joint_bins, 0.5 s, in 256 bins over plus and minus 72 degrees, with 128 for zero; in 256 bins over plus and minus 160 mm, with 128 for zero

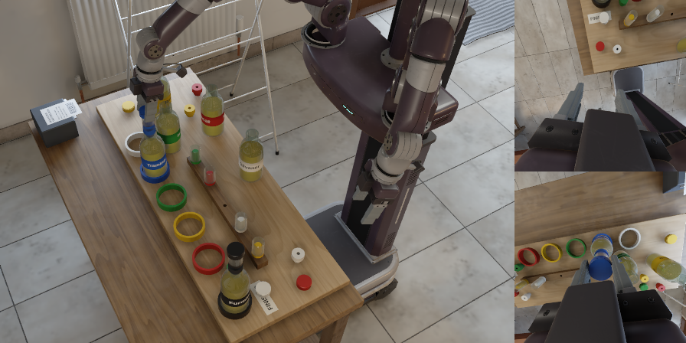R joints 5 49 9 70 2 42 -6, 608 -235 287, 18 1 -98, -1 -100 -1, 40. L joints 41 2 23 126 26 25 -85, 305 345 336, 19 -8 -98, -35 -94 1, 60. Torso joints 867. Base. Camera 985 925 1478, -35 -54 -77, -86 51 4

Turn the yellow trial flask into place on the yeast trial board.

128 129 128 127 128 129 128 164 128 128 128 128 128 128 129 163 128 128 128 128
